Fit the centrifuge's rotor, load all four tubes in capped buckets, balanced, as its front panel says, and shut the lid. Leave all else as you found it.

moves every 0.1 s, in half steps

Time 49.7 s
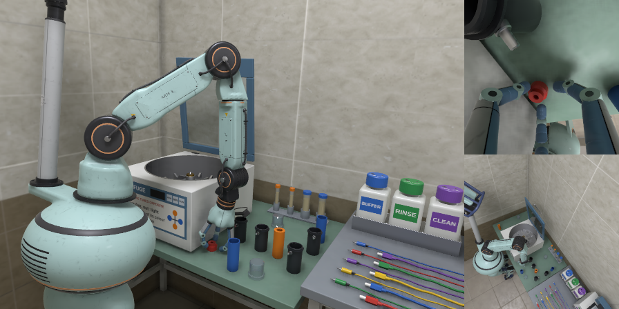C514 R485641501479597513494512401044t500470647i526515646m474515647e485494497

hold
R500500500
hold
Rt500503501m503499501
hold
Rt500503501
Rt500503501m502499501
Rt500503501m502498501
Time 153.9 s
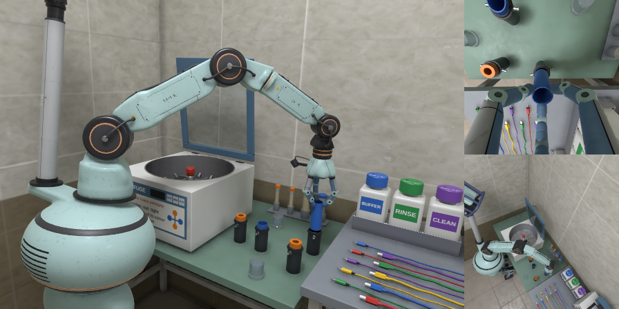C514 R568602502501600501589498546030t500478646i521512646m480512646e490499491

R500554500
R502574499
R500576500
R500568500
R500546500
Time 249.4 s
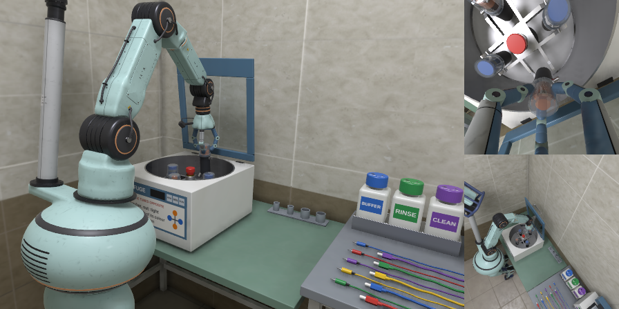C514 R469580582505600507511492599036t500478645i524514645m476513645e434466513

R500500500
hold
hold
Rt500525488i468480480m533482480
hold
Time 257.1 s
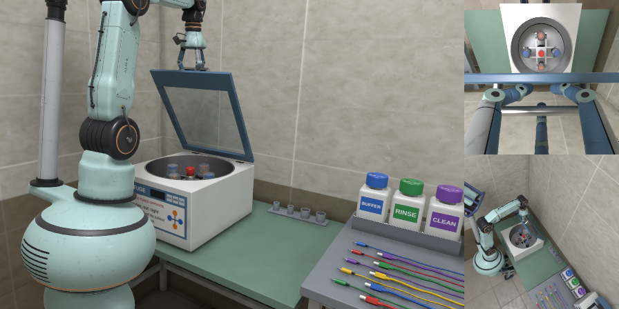C514 R457506565501600502455498589034t500476646i521512646m478513647e420454484

R439566409488500508500t500498501i504499501
R443574414486498509500t500497501
R448582419486498509500
R450590424488500508500
R454594431488500508500t500498501i503500500
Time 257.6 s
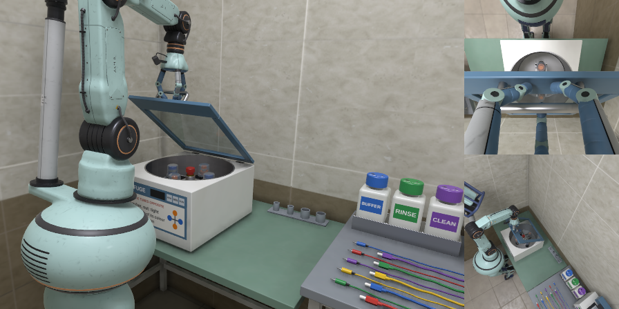C514 R442527541494599492454505589036t500474646i523512647m478513647e412453466

R458600436488500508500
R462606443488500508500t500500501i503501500
R467610449488500508500i500501500
R473608457490500507500i498501500
R477602466490500507500
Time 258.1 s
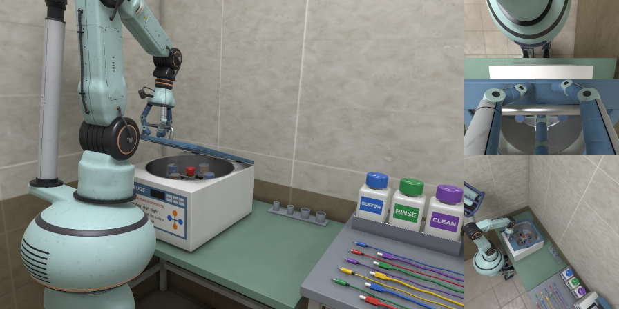C514 R432556526488597481454511588037t500474647i525513647m478513647e412454466

R484588476492500506500t500500499
R490572485495500503500
R493552490496500502500
R494542492497500504500
R497532495
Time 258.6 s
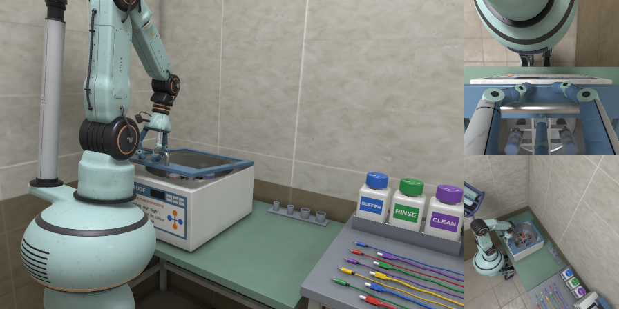C514 R428575521484596475453515587036t500474646i523513647m478513647e417454478

R498524496498500501500
R499518498
R499516498498500501500
R499514498
R500512500
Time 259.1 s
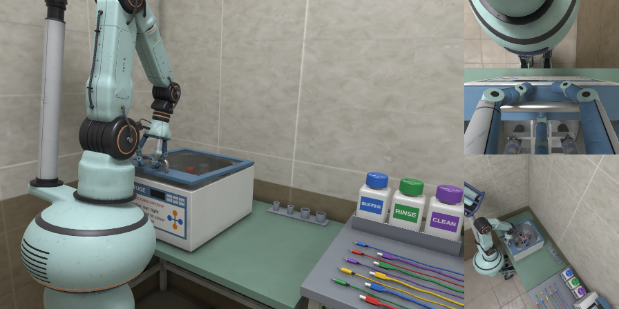C514 R428579520483595474453516587036t500474646i523513647m478513647e419454483

R500512500498500501500
R499512498
R499510498
R499510498m499501500
R499510498
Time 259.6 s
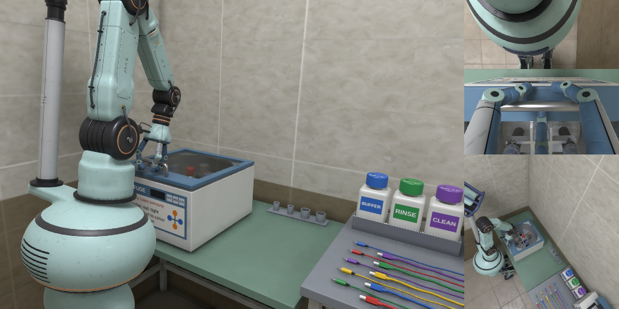C514 R428583520483595473453516587036t500474646i523513647m478513647e420455486

R500512500
R500512500
R499512498
hold
Rm495503503
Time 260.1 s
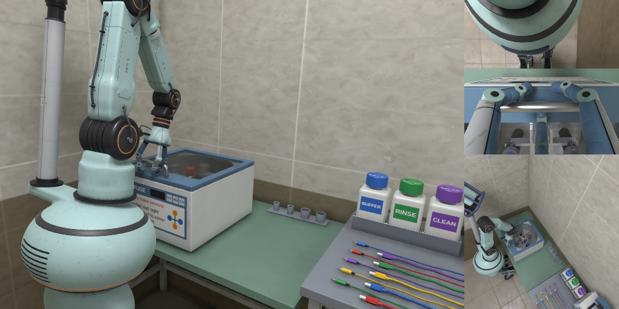C514 R428585520483595473453516587033t500474646i523513647m482511644e421455488

Rm493504504
Rm492504505
Rt500493500i505504500m485509505
R500502500t500483500i514509500m473516504
R500500500m469518503
R502496504m466519502
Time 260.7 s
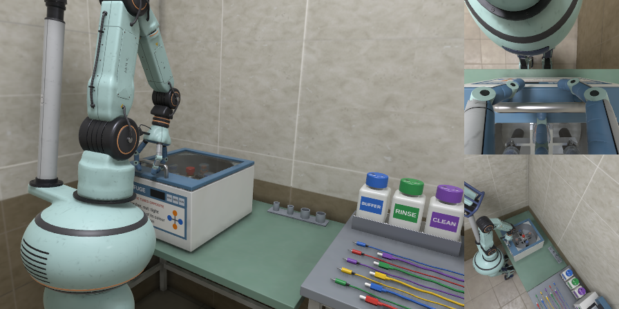C514 R428584520483595473453516587058t500459646i534520647m474515644e421455487

R503490507m467519501
R507480510m470517500
R509464514m476514499
R511442519m491505499
R515422522m513493501
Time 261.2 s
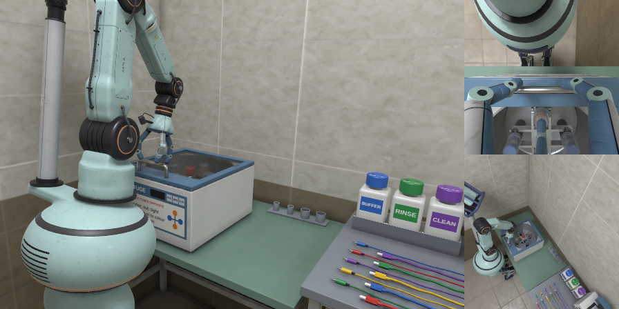C514 R430575523483595473453516587085t500457646i537522647m442533645e419454482

R516414524m519489502
R516414524m517490501
R514428520m510494500
R510444515
R505466511
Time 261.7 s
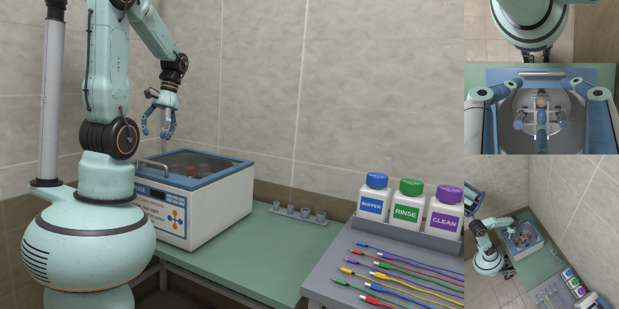C514 R434555528483595473453516587070t500457646i537522647m462522647e415453474

R503482507
R502492504
hold
hold
hold
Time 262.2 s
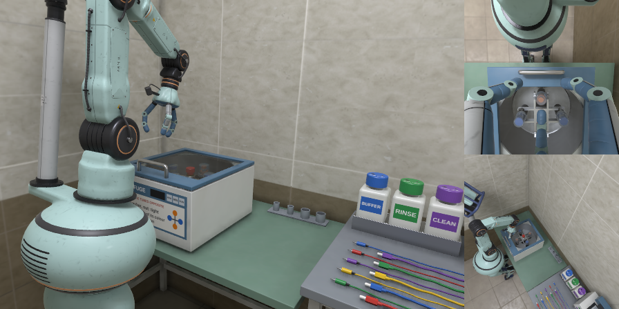C514 R434552529483595473453516587070t500457646i537522647m463521646e415453474

hold
hold
hold
hold
hold
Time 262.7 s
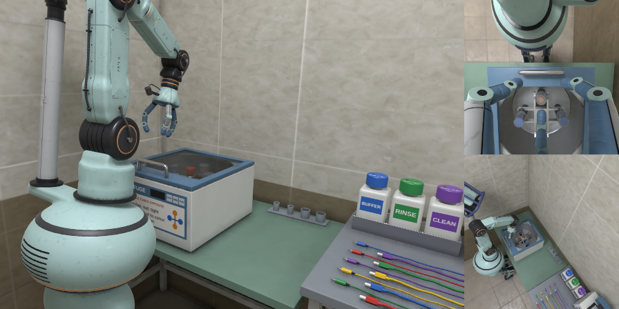C514 R434552529483595473453516587070t500457646i537522647m463521646e415453474

done
